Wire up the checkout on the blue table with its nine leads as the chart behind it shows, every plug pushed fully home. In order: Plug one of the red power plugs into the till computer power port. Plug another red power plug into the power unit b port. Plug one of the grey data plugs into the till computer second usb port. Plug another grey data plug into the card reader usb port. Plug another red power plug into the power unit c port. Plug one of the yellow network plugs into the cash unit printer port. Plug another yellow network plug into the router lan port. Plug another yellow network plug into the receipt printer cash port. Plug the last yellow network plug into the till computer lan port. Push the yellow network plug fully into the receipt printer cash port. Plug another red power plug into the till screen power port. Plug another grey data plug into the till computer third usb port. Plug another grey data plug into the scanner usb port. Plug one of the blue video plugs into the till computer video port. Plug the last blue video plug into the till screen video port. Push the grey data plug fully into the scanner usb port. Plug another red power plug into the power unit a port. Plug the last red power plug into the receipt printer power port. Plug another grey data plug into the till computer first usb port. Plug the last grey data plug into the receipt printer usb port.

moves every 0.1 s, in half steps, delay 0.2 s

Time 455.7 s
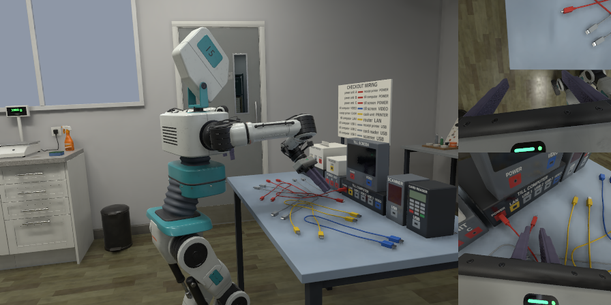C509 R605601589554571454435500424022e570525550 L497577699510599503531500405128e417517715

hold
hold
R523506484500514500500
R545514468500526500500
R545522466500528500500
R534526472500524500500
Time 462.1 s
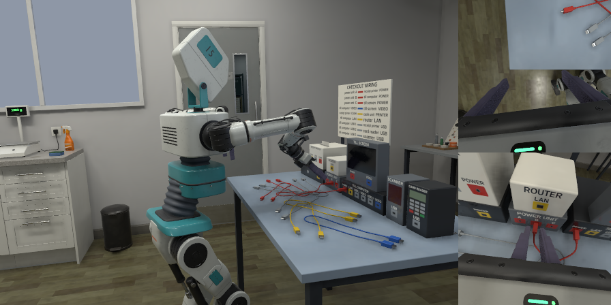C509 R611594630569570519526500403022e570517546 L496577699510599503531500405128e417517715

R452480548498442500500
R454492556500442502500e499488475
R459500563500440502500e498488487
R465504566500440500500e500496502
R471508566500442502500e499494516
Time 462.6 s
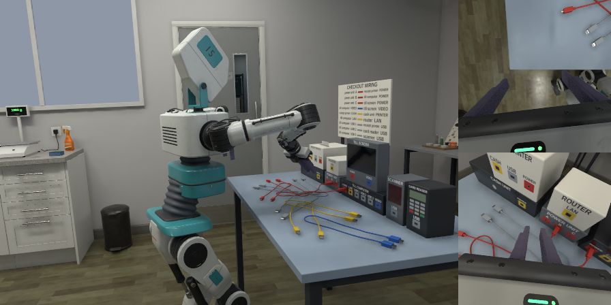C509 R598589642550571550571500429025e570514538 L497577699510599503531500405128e417517715

R476510562500444502500e496488530
R485506554500450500500e496492532
R493506546500458498500e501516525
R494508542500462498500e509556516
R490516541500460500500e510592510
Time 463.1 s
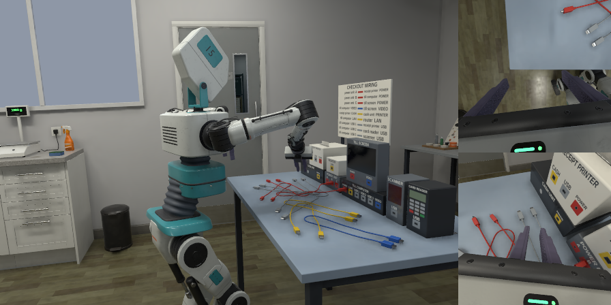C509 R591590658519571568596500473025e569513545 L496577699510599503531500405128e417517715

R491526537500456500500e504606523 Le500500500
R490534531500456500500e495590536
R493542517500466500500e491566535
R495538507500478498500
hold
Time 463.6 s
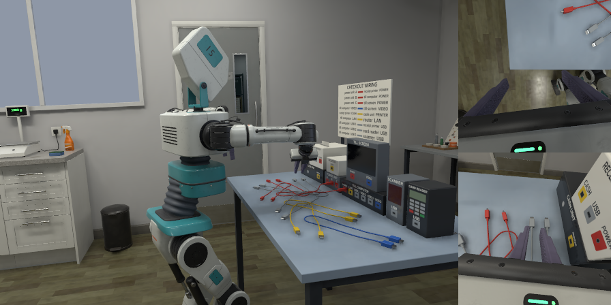C509 R589597668492571570599501511025e569537552 L497577699510599503531500405128e417517715

hold
R500500500
R500502500500500500500
hold
hold
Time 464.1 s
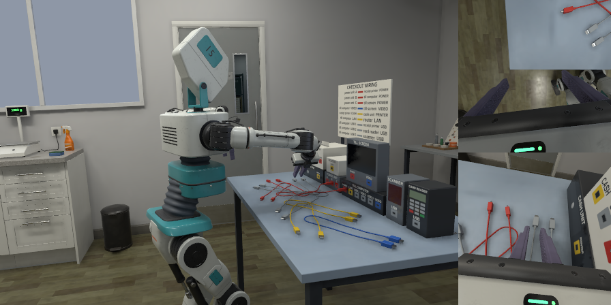C509 R588601668488571569598500517025e569539553 L496577699510599503531500405128e417517715

R497506526
R494512552500502500500
R491520557
R495526544
R497528526500502498500
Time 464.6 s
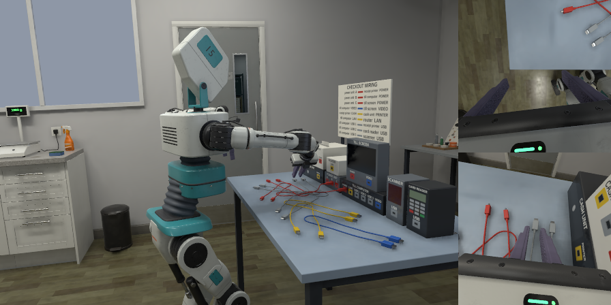C509 R587603675488571569599501517025e566541562 L496577699510599503531500405128e417517715

R500526512
R501516504
R500506502
hold
R500500500500500500475
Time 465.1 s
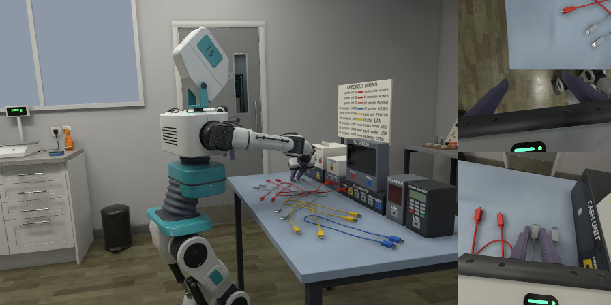C509 R587609680489571569599500516025e563545567 L496577699510599503531500405128e417517715

hold
hold
hold
hold
hold
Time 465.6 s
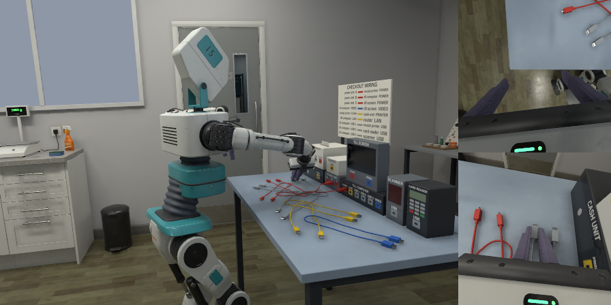C509 R587609681489571570599500516016e563545567 L496577699510599503531500405128e417517715

R500496500
R500478498500502500500
R503456494500506500500
R505440476500516500500
R509432453500526500500
R511444425502532500500
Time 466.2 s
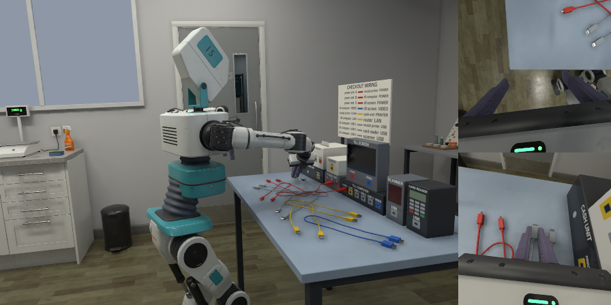C509 R587600679494571570600499510016e566538562 L496577699510599503531500405128e417517715

R510462406502536502500
R510476396499538504500
R513484392497538504500
R515492391500538502500
R517496391500538502500
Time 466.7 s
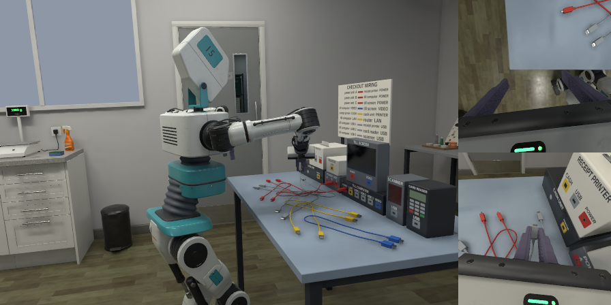C509 R591590653518570569597500476016e570515537 L496577699510599503531500405128e417517715

R521496392500538502500e489504412
R523498392500538500500e485510420
R525500391500540500500e481514421
R526500389498540500500e477514428
R526502389498540500500
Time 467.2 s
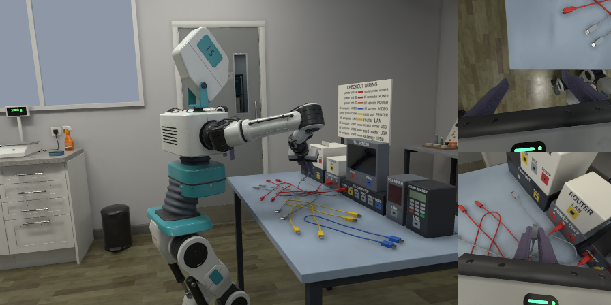C509 R597588623540570559582501443016e566516513 L496577699510599503531500405128e417517715

R526502389498540502500
R526504387498540502500
R526504387498538500500e465514440
R524506387500538500500e462514446
R524506389500540500500e463518450
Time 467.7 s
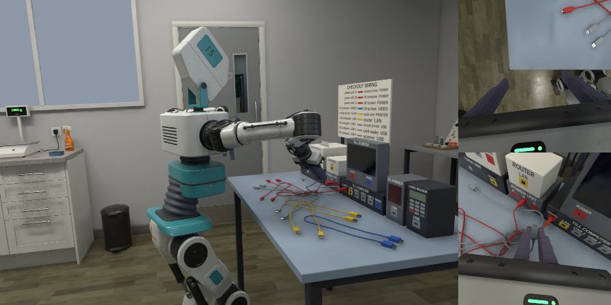C509 R604589592558571540556500417016e558521493 L496577699510599503531500405128e417517715

R531514392498540500500e468520457
R542524400498538500500e478516475
R555538427500534500500e500508500
R565544458500528500500
R562544484498516500500
